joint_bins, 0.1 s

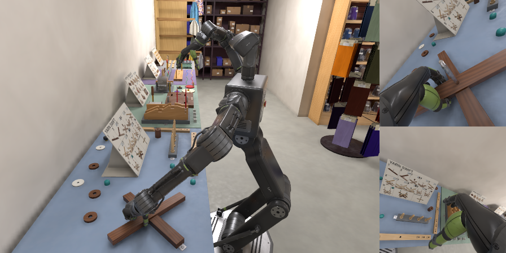R joints 141 31 -86 110 -75 96 -100, 354 -67 513, 0 0 -100, 100 0 0, 96, tips 15 -12 123, 21 106 124, 4 106 125, -13 107 122, -28 104 102. L joints 66 95 -111 75 163 -41 -91, 301 570 29, -4 -13 -99, -91 41 -2, 36, tips 15 -22 125, 24 -73 125, 6 -73 126, -10 -40 66, -21 -39 60. Torso joints 460. Base. Camera -125 1184 772, 32 -85 -42, -94 -35 1

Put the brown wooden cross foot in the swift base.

128 128 128 128 128 128 128 255 128 128 128 128 128 128 128 128 128 128 128 128 128 128 128 128 127 127 127 129 128 127 56 128 128 128 128 128 128 128 128 128 128 128 128 128 128 128 128 128 128 128
